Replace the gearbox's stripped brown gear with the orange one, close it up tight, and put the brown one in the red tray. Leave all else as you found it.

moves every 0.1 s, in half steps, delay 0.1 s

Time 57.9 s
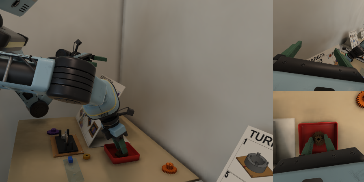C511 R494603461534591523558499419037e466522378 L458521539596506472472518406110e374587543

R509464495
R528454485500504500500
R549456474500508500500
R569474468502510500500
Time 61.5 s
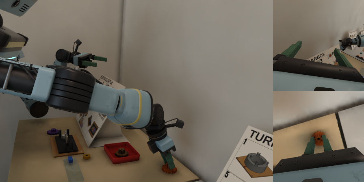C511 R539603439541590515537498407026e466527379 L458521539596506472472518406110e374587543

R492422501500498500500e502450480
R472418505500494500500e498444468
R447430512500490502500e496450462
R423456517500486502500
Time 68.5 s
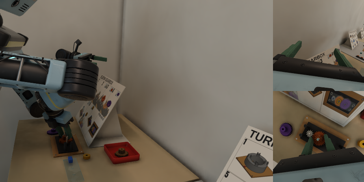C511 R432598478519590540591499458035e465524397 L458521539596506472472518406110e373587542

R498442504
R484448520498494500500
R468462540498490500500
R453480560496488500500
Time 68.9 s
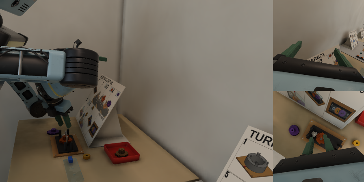C511 R430587481518590540592499461033e466517398 L458521539596506472472518406110e373587542

R444494571496484502500
R438500576496482502500
R437504578496482500500
R442520571498484500500
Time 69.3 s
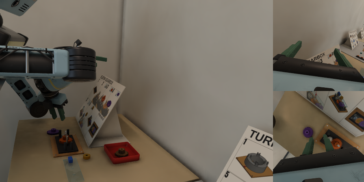C511 R418586496512591539596499472033e461516415 L458521539596506472472518406110e373587542

R451536562498486500500
R468550540498490500500
R484554520
R496544504
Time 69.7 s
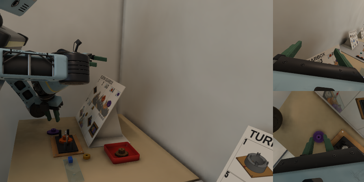C511 R409594507509592537598499481033e453521430 L458521539596506472472518406110e373587542

R500528500
R500514498
hold
hold
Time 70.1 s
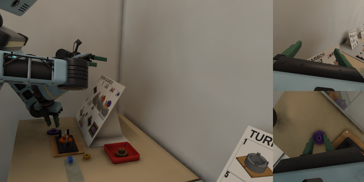C511 R408600507509592538598499481033e452525431 L458521539596506472472518406110e373587542

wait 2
R500512502
R500524502
R500526500
R500522500
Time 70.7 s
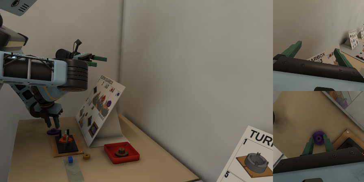C511 R409602507509592538598499481033e452527431 L458521539596506472472518406110e373587542

R500514500
R500506500
hold
R500500500500500500482
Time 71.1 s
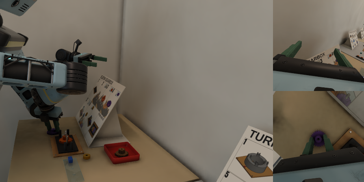C511 R409605507509592538598499481033e451529431 L458521539596506472472518406110e373587542

hold
hold
hold
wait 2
R500482500
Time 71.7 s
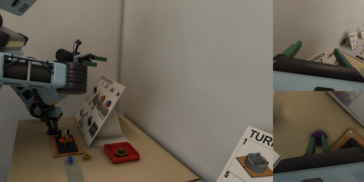C511 R409605507509592538598499481020e451529431 L458521539596506472472518406110e373587542

R500460500
R502434498500502500500
R507418489500504500500
R525420469500510500500
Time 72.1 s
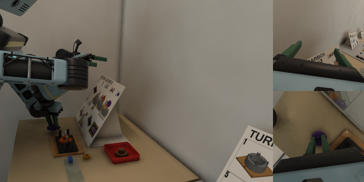C511 R409597507509592538598499480020e453524430 L458521539596506472472518406110e373587542

R540436445500516500500
R554460425500522500500
R561482416500524500500
R564496412500526500500
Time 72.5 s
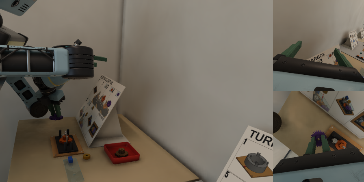C511 R417583496513592537595499469020e459514419 L458521539596506472472518406110e373587542

R564500410500528500500
R561502414498526500500e522488409
R554504425498522500500
R542516445500516500500
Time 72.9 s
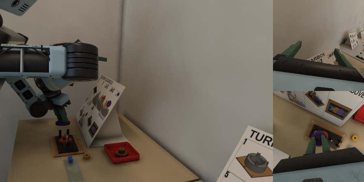C511 R430582477520592534587499451020e465513399 L458521539596506472472518406110e373587542

R528530463500512500500
R512534483
R504528496
R500516500
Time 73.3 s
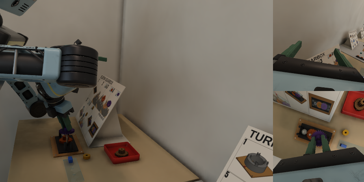C511 R437588469523592532583499444020e466515390 L458521539596506472472518406110e373587542

R500504500
hold
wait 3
R500502502
R500506502
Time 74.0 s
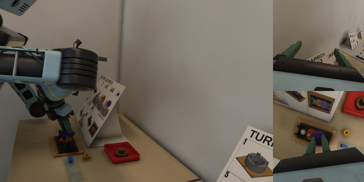C511 R437590469523592532583499444020e466517390 L458521539596506472472518406110e373587542

R500508500
R500508500
R500510500
R500512500
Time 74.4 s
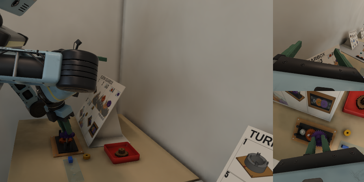C511 R437591469523592532583499444020e466518390 L458521539596506472472518406110e373587542

R500512500
R500516500
R500512500
R500512500
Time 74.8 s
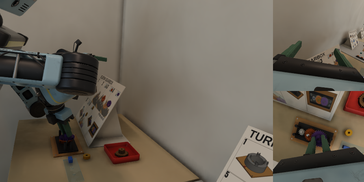C511 R437594469523592532583499444020e466520390 L458521539596506472472518406110e373587542

R500510500
R500510500
R500512500
R500512500
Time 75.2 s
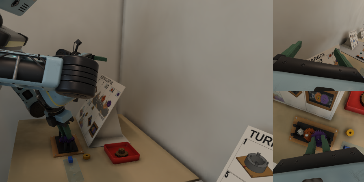C511 R437596469523592532583499444020e466521390 L458521539596506472472518406110e373587542

R500512500
R500512500
R500510500
R500506500
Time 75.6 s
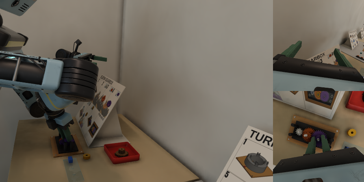C511 R437599469523592532583499444020e466523391 L458521539596506472472518406110e373587542

hold
hold
R500500500
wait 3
R500500500500500500513
hold
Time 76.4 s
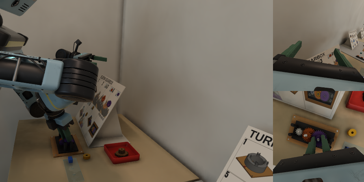C511 R437599469523592532583499444020e466524391 L458521539596506472472518406110e373587542

hold
hold
R500498500
R500486500
R502470500500500500505
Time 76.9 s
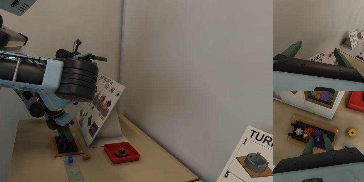C511 R437599469523592532583499444033e466524391 L458521539596506472472518406110e373587542

R502452498
R503442490500504500500
R512452468500518500500
R524472443498532500500
